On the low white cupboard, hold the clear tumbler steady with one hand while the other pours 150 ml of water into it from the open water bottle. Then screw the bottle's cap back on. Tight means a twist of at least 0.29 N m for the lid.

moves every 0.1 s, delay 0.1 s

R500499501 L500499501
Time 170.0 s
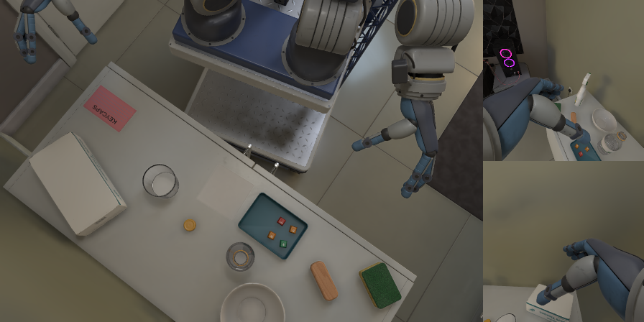C578 R426650330520564426418470451081t513490603i518589604m503590605r489590602e508602403 L553647279443562447427490567081t513510603i518411604m503411605r489410602e558607403

R499501499 L497501499500501501500
R497504497500499499500 L491503495500502502500
R493509493 L480508490501503504500
R489514489500498499500 L469512486502505507500
R487519486501497498500 L461516484502506509500
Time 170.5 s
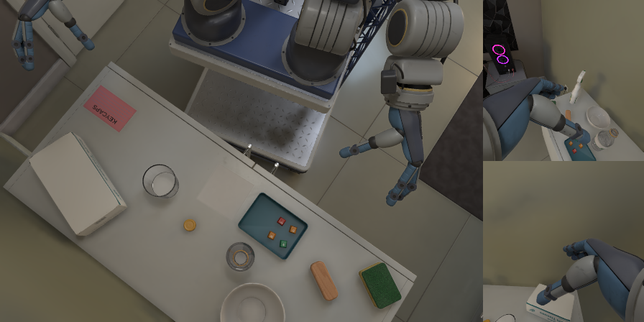C578 R425652328522564427418471450081t513490603i518589604m503590605r489590602e505601402 L548649276439561449429487569081t513510603i518411604m503411605r489410602e559605400

R487521485501497497500 L458518484503505509500
R489522485500497497500 L456520486503504508500
R490522485500497498500 L456521488503504507500
R491523486501497498500 L456522491503503507500
R492524486501497498500 L457523493504502506500
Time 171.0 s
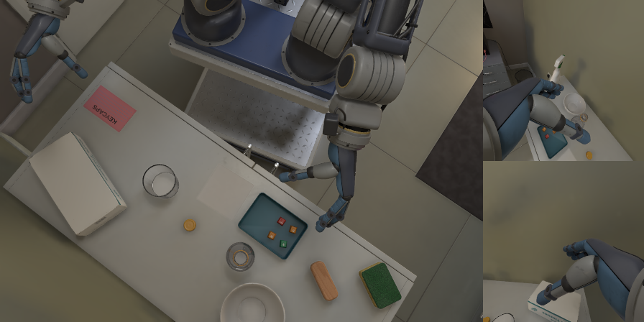C578 R418666318530564429420476445081t513490603i518589604m503590605r489590602e486597393 L522660267425552459440471575081t513510603i518411604m503411605r489410602e560600382

R493525487500497498500 L458524495504501505500
R495526488500497498500 L458526498503500505500
R497526488501497497500 L459529500503499504500
R498526488501497497500 L461530502502497502500
R499526489500497498500 L462532504501496501500
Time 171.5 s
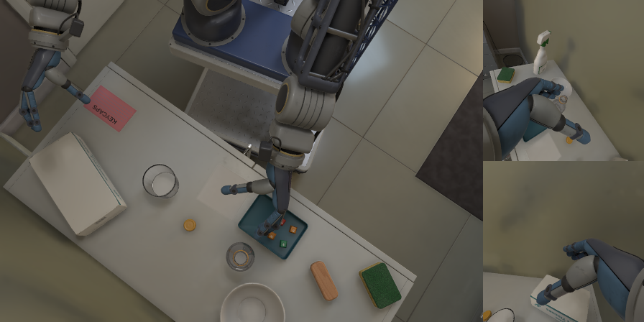C578 R415679312536564432422480440081t513490603i518589604m503590605r489590602e469599383 L501674264420548463443462573081t513510603i518411604m503411605r489410602e550597364

R501526490500497498500 L465535506501495500500
R503527491501497497500 L468538508500494498500
R504527491501497497500 L473541509497492497500
R506526491501496497500 L480541510494490495500
R508526492501496497500 L487541509492489494500
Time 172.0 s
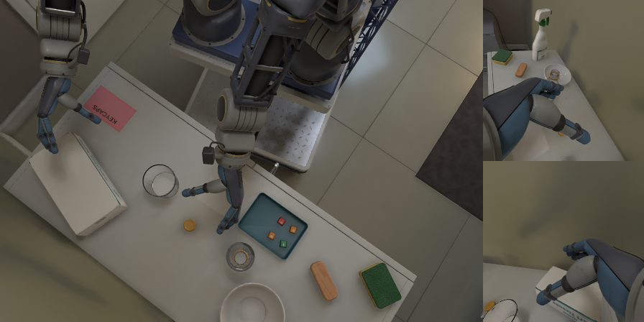C578 R417696305544562436426486435081t513490603i518589604m503590605r489590602e454604374 L481697267428549452433465565081t513510603i518411604m503411605r489410602e530600347

R509526493501496497500 L495537507490488494500
R510526493501496497500 L503532505488488494500e452528475
R512526493500496497500 L509527503487489494500
R514525494500496497500 L514524500486490494500
R516524495501496496500 L519522498486490495500
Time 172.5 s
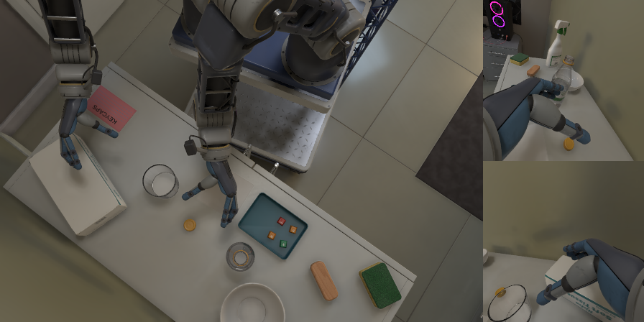C578 R422711301553560440430491429081t513490603i518589604m503590605r489590602e442611364 L482716269447545428417487554081t513510603i518411604m503411605r489410602e503614333

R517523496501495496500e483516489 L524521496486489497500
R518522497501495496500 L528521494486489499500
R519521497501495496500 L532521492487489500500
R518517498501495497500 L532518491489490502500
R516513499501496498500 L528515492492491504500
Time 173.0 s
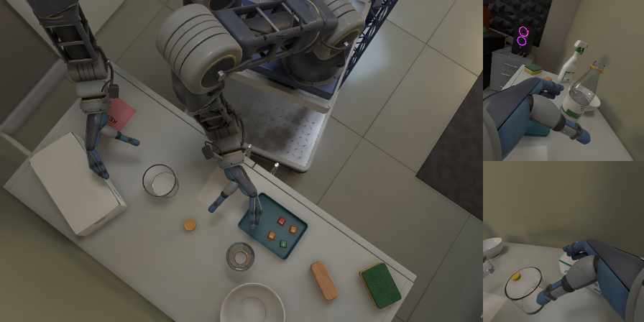C578 R432723299563557447437497423081t513490603i518589604m503590605r489590602e433620357 L497727265465526410407502537081t513510603i518411604m503411605r489410602e484636322

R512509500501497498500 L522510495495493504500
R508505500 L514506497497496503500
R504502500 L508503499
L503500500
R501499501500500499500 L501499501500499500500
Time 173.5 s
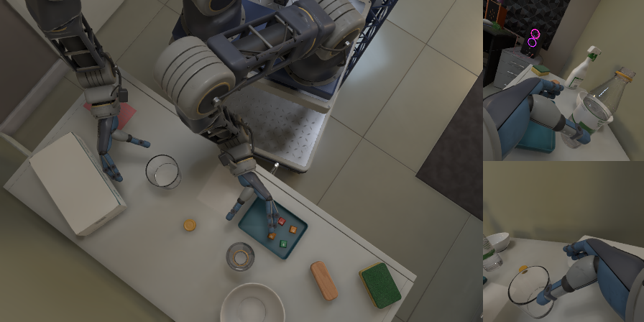C578 R437727298566556450439500420081t513490603i518589604m503590605r489590602e431624353 L506731263472517406404500529081t513510603i518411604m503411605r489410602e482646315

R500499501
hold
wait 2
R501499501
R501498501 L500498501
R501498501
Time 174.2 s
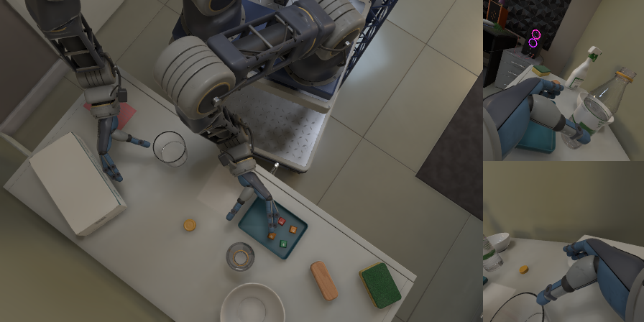C578 R437727298566556450439500420081t513490603i518589604m503590605r489590602e431624353 L506731263472518405404500528081t513510603i518411604m503411605r489410602e482646315

L501499501
hold
hold
R503499508499499499500 L499501496
R505500517498498498500 L497504491
R508503524497496496500 L496506486500501500500
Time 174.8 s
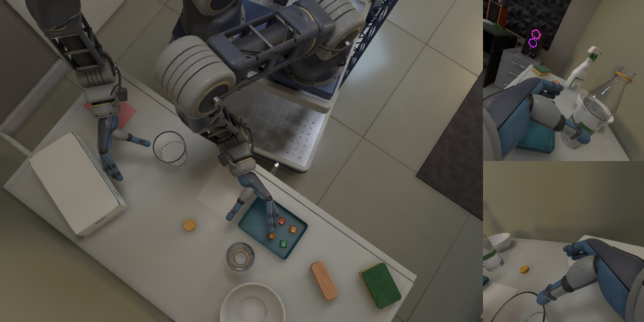C578 R437727300567555450440500420081t513490603i518589604m503590605r489590602e431624354 L505731262472517406404500528081t513510603i518411604m503411605r489410602e482646315

R511507529495494493500 L495506481
R514514526493493491500 L494505479
R517520520493493490500 L493505479
R520523510496495493500 L494505479
R521523500 L494504480
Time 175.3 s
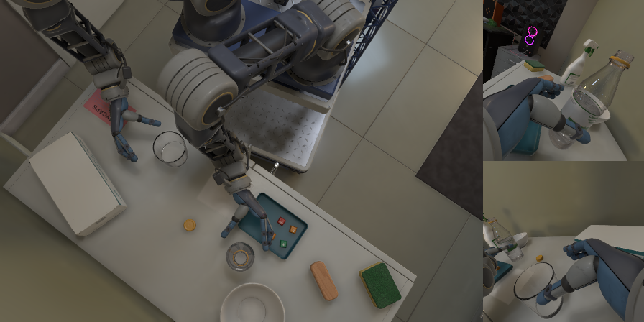C578 R444733313578540453449500414081t513490603i518589604m503590605r489590602e417636356 L502735252472518406404500529081t513510603i518411604m503411605r489410602e483650311

R521521495 L495503482
R518517493500500500500 L495502484
R515512493 L496502487
R511508494 L498501491
R508505496 L499500494
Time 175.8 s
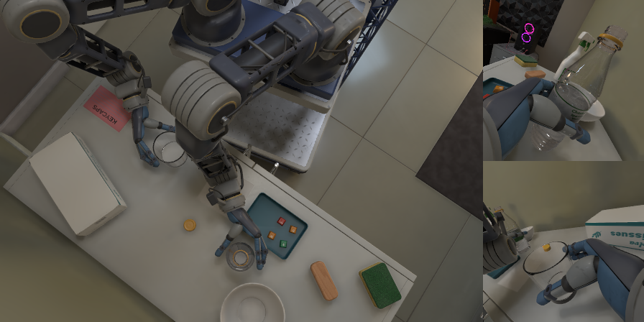C578 R453743311580538454450500413081t513490603i518589604m503590605r489590602e412650349 L499737242471518406404500529081t513510603i518411604m503411605r489410602e484653308

R505503497 L499499497
R503501499 L500499499
hold
hold
hold
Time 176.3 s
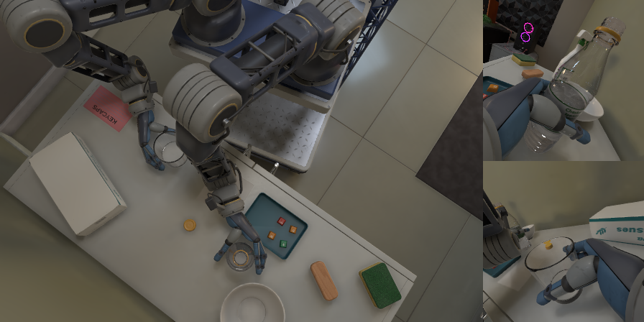C578 R456745309580538454450500413081t513490603i518589604m503590605r489590602e412652347 L499737240472518406404500529081t513510603i518411604m503411605r489410602e484653307

Rt500505501i500495501m500495500r500495500 Lt500496501i500505501m500505500r500505500
Li500501500
Ri500494501m500495500r500495500 Li500499500m500505500r500505500
Rt500506500i500495500m500495500r500495500 Lt500494500m500505500r500505500
Rt500506500i500495500m500495500r500495500 Lt500494500m500505500r500505500
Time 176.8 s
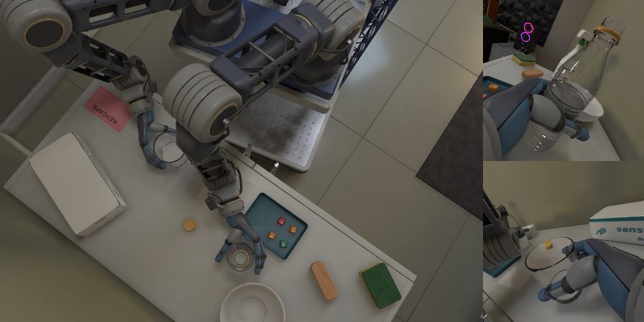C578 R456745309580538454450500413078t513494604i518584605m503585605r490585602e412652347 L499737240472518406404500529080t513507604i518412605m503415605r490415602e484653307

Rt500501500i500501500m500495500r500495500 Lt500495500m500505500r500505500
Rm500495500r500495500 Lt500495500m500505500r500505500
Rt500513501i500493501m500498500r500495500 Lt500494500m500505500r500505500
Rt501526500i500485501m500496500 Lm500505500r500505500
Rt502535498i500481500m500493500r500496500 Lt500494500m500505500r500505500
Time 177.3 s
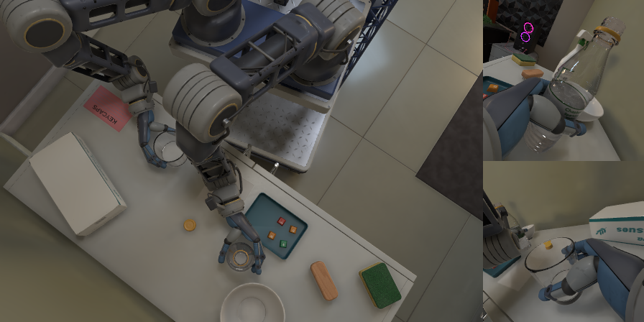C578 R456745309580538454450500413073t513496604i518582606m503580605r490578602e412652347 L499737240472518406404500529069t513498604i518411604m503423605r490423602e484653307

Rm500492500r500495500 Lt500495500m500505500r500505500
Rm500491500 Lt499500500m500505500r500505500
Rt501532498i499484501 Lt500501500m500505500r500505500
Lm500505500r500499500
Lm500505500r500499500
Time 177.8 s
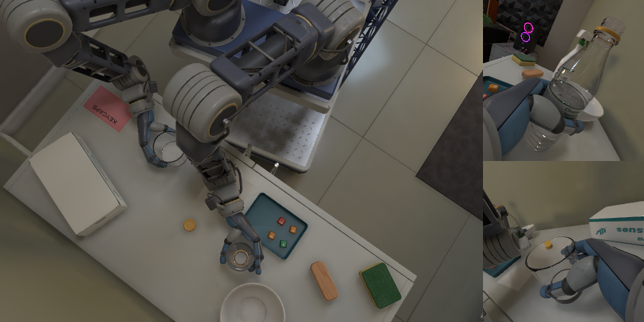C578 R456745309580538454450500413069t513498604i518580605m503580605r489578602e412652347 L499737240472518406404500529062t513495604i518411604m504430605r490429602e484653307

Lt500494501i500505502m500501500
Lt501482499i500511503m500503499r500501500
Lt501472496i499517503m500506498r500502500
Lt501471495i499516503m500510498r500503500
Lt501473494i500513501m500513497r500506500
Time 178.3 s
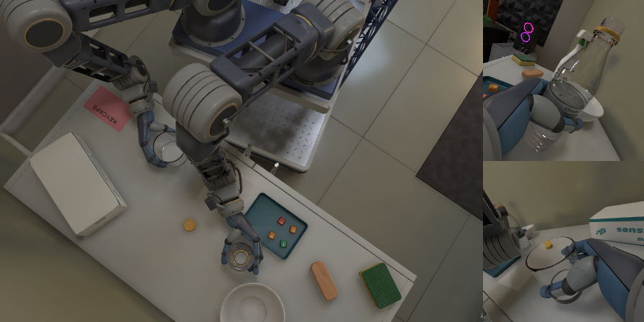C578 R456745309580538454450500413069t513498604i517580605m503580605r489578602e412652347 L499737240472518406404500529055t513491605i518417606m504431605r490428602e484653307

Lm500513497
Lt501476495i500510500r500506499
Li500505500m500512497r500507499
L500496502
L500489503499501499500r501505500
